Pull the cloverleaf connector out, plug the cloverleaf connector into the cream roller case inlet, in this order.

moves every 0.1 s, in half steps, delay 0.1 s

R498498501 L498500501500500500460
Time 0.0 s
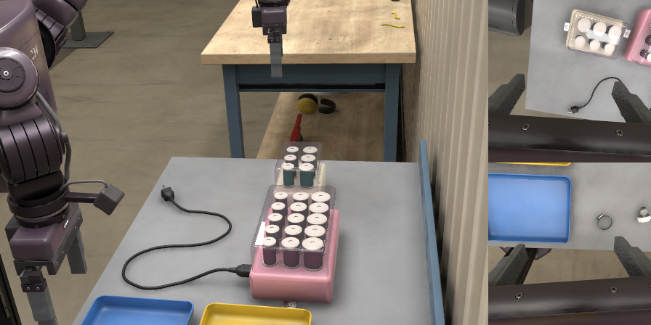C528 R433635414500600500493500400110e360543409 L510620575500600500493500400110e439544603

L494504493500500500460
L489510482500500500460
L480520464
L473530445
L470538431499500498460
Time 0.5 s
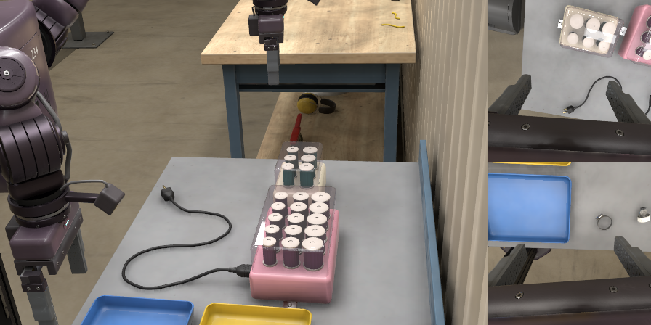C528 R433635414500600500493500400110e360543409 L506625567500600500493500400080e441546603

L466544424499502498470e516512490
L465546420499502496500e517512485
L466544418498502492500e519516487
R497498503 L467544420497504490500e521516484
L467544420497504488500e523516476
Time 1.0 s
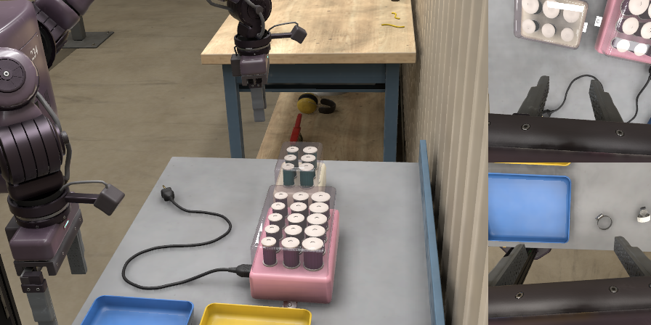C528 R433635414500600500493500400110e360543409 L498638544505600500491500400050e446550600

L467544420497504488500e524516467
L467544420497504490500e529520461
L467546420497504490500e537536459
L467546420497504490500e536540454
L469546421497504488500e542562454
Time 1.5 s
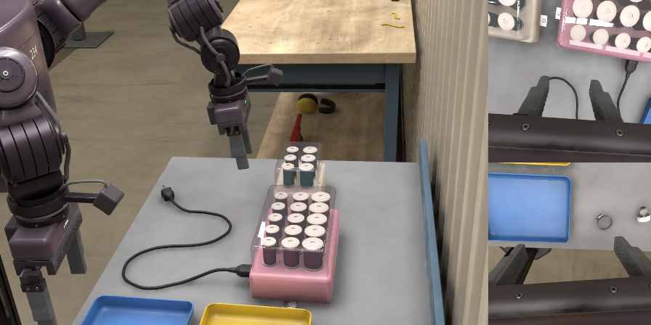C528 R433635414500600500493500400110e360543409 L489651521515599498487500401050e454557588

L471548421497504488500e551600456
L476552422497504490500e547620451
L480556424497504490500e533612442
L485556427499504488500e518592433
L489552433499504488500e506564436
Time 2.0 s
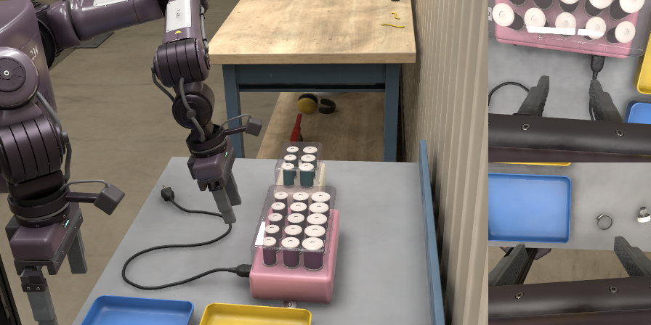C528 R434635414500600500493500400110e360543409 L483666499525597496484500401050e464585573

L490542447497504488500e500540452
L495528464497504488500e499526465
L497516482498504492500e501516479
L499506496
hold
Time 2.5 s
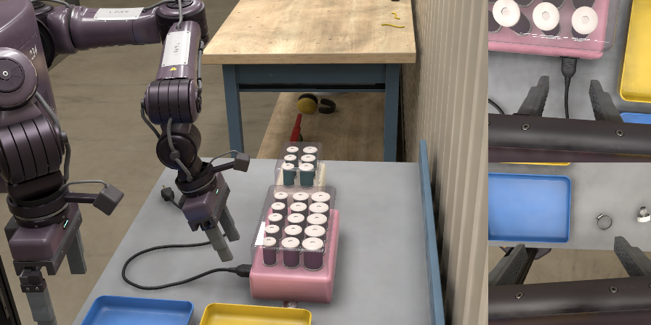C528 R433635414500600500493500400110e360543409 L482673489532595494480500402050e464592565

hold
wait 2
L497498503
hold
L497496505
hold
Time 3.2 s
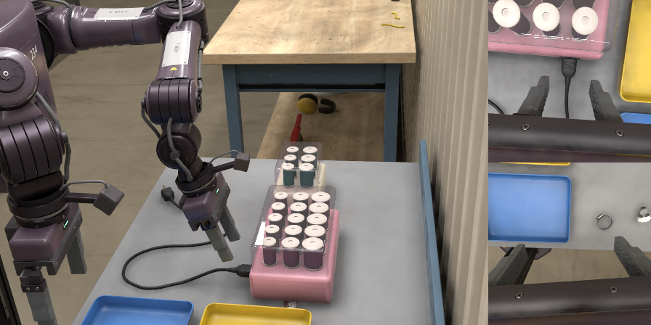C528 R433635414500600500493500400110e360543409 L482673490532595493480500402050e464591566

hold
L498502501500500500486
L500510500
L504520501
L511532501e502510491
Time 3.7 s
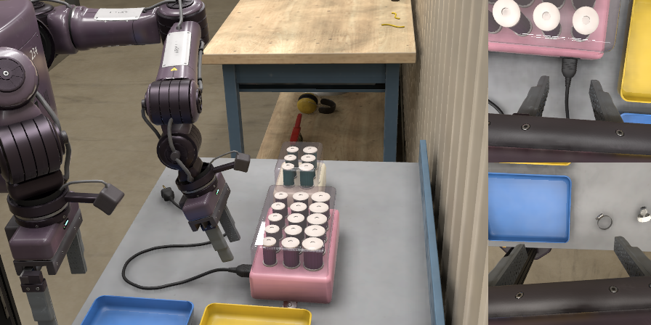C528 R433635414500600500493500400110e360543409 L483675490532595493480500402050e464593565

Re506500498 L515542500e499514490
L515540500499500498500
L510536499
L506528500
L504516501
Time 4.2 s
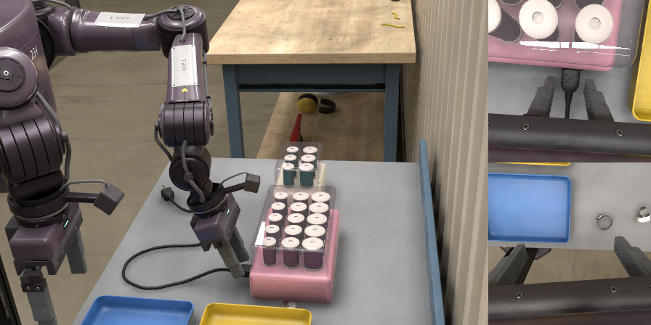C528 R433635414500600500493500400110e360543409 L486685489532595494481500402036e464597563

L502508501
hold
hold
L499498502500500500464
hold
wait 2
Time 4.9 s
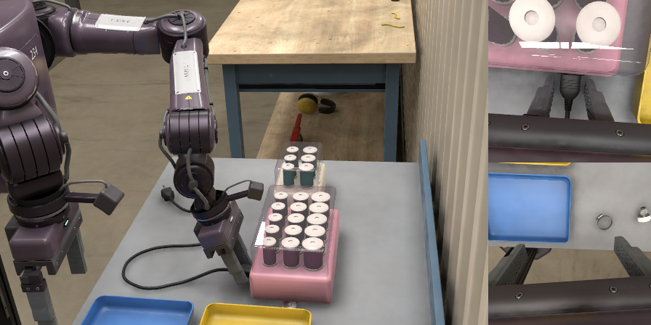C528 R433635414500600500493500400110e360543409 L487687489532594494480500402036e464598563

hold
hold
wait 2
L488498503
L479498506
L469498508
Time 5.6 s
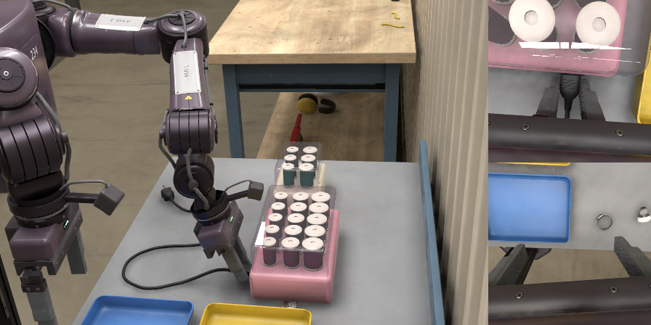C528 R434635414500600500493500400110e360543409 L487687489533594493481500402023e464598564

L461498510
L454498512
L455498512
L483498505
hold
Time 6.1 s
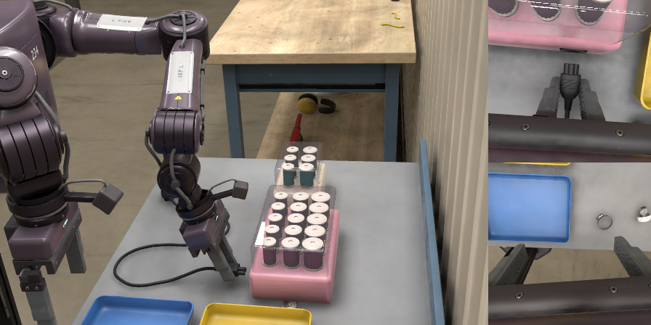C528 R432634414500600500493500400110e360543409 L480687491533594493480500402023e464598565

hold
hold
R497498503 L497496503
hold
L498492509
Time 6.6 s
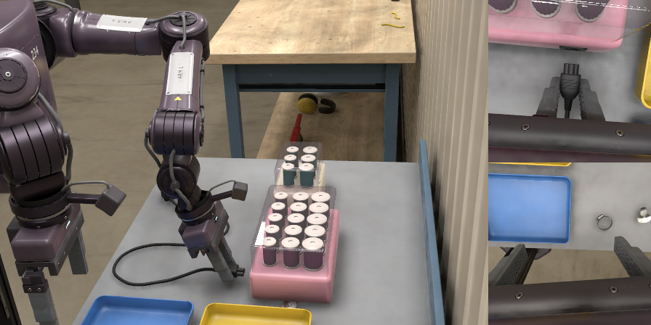C528 R434635414500600500493500400110e360543409 L480687490532594494481500402023e464598565

L502486516
L506476530e502480522
L505466544
L509458560
L510456572
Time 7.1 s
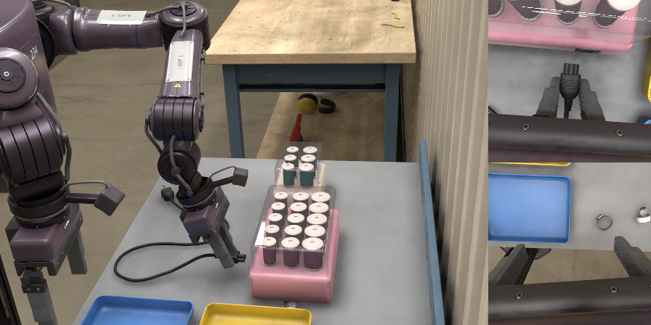C528 R434635414500600500493500400110e361543409 L482681498532594493480500402023e464593575

L512458579
L515468583e488462575
L518478586e482454575
L516490587e477476578
L514502587e473498579
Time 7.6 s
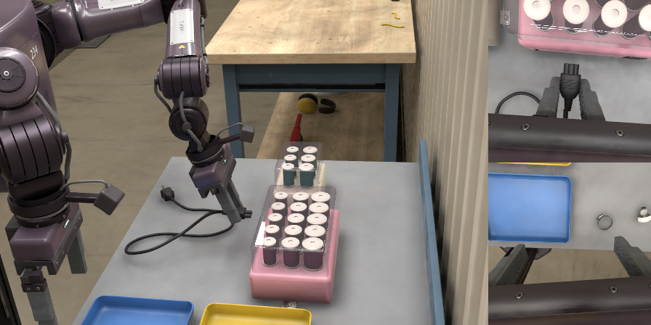C528 R433635414500600500493500400110e361543409 L486672520532594493480500402023e460585597

L516514587e470508576
L516526585e467522573
L513538581
L513540573499500498500
L510540563
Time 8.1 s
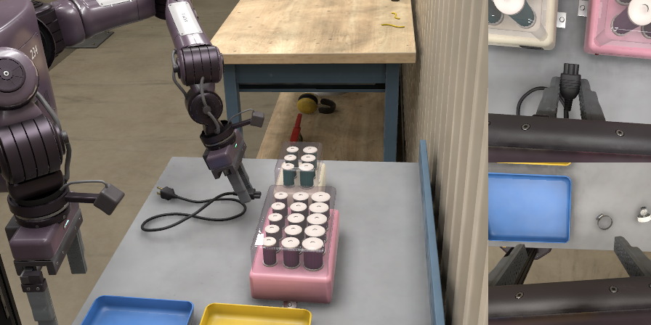C528 R433635414500600500493500400110e361543409 L491679543532594494481500402023e451590617

L507534550
L505524534
L503516520
L500506508
L499500502
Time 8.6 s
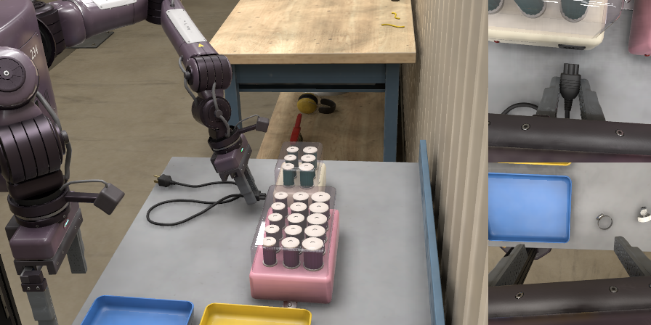C528 R433635414500600500493500400110e361543409 L493687553533594493481500402023e446593623

hold
hold
hold
hold
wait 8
L506498500
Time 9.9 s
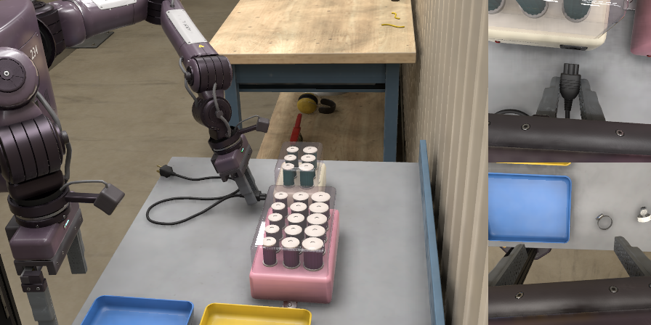C528 R433635414500600500493500400110e361543409 L493687553533594493481500402023e446593623

L514500498
L515500496
L515500496
hold
L501500502
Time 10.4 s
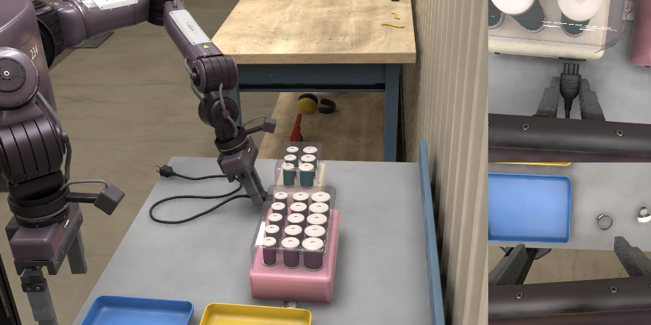C528 R434635414500600500493500400110e361543409 L496687552533594493481500402023e448593621

hold
hold
hold
hold
L500498500
L504498499
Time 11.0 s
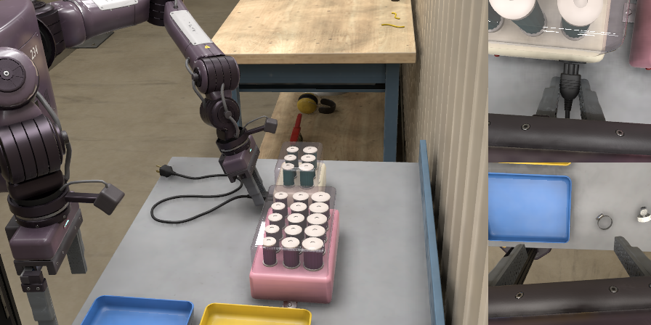C528 R433635414500600500493500400110e361543409 L497687552533594493481500402023e448593621

L508498500
L510498499
L512498499
hold
L510500499
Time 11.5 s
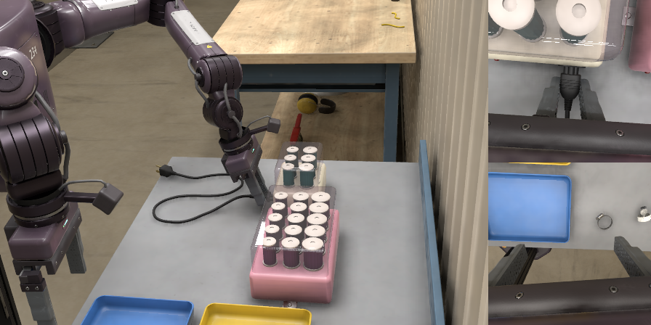C528 R433635414500600500493500400110e361543409 L498687552532595494480500402023e449593620

hold
hold
hold
L512498499
L520496497e510490489
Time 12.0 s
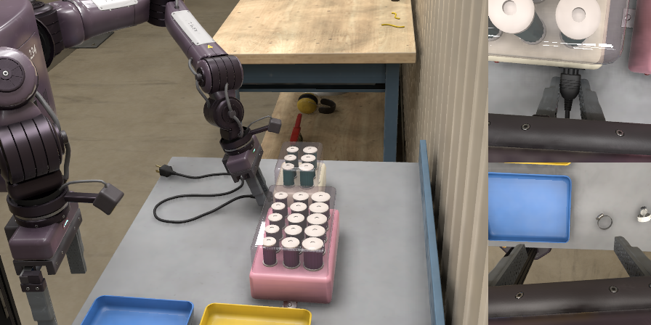C528 R433635414500600500493500400110e361543409 L499687552532595494480500402023e449594620

L526496495e512492489
L531494494
L535494493
L540492494
L536492495
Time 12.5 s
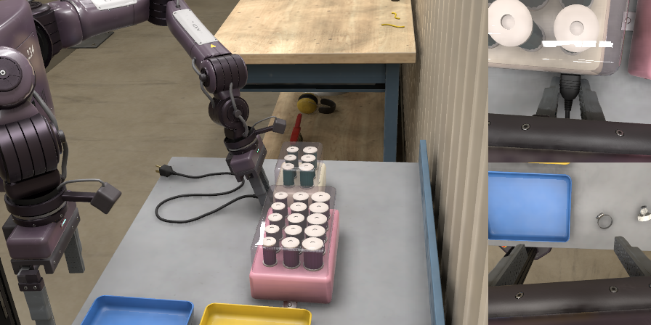C528 R433635414500600500493500400110e361543409 L500687552529595494480500402023e451593617

hold
hold
hold
L520494497
L510496499
L500496500
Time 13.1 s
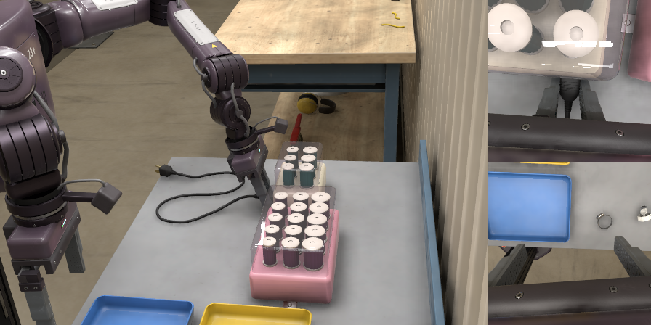C528 R433635414500600500493500400110e361543409 L500687552531595494480500402023e450593618

L492498502
L490498501
hold
hold
hold
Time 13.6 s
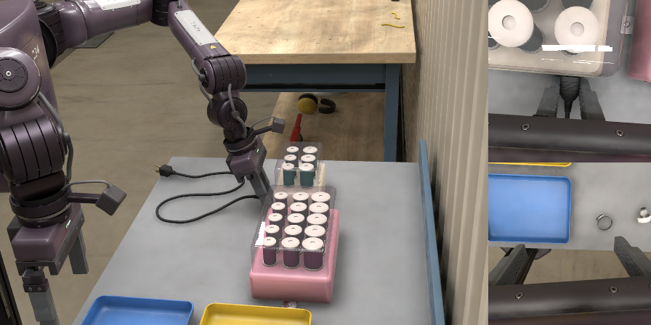C528 R434635414500600500493500400110e360543409 L500687552533594493481500402023e449593619

L496498501500500500527
L498496501
hold
L498494501
L490482503
